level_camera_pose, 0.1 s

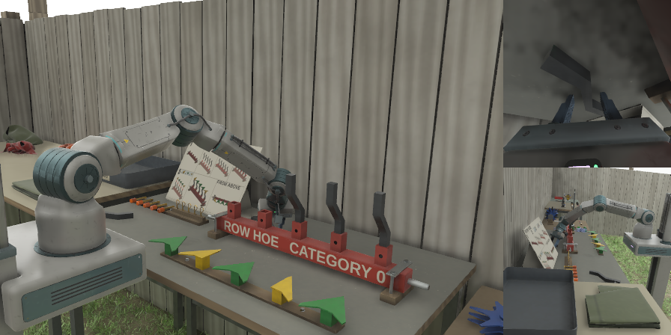R 82 535 1469, -7 84 54, -99 -1 -12, 49. Base. Camera 552, 0 22 98, 100 -2 0
R520634617493584554401499488049 B500500500

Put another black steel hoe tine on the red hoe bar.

R520634617493584553401499488014
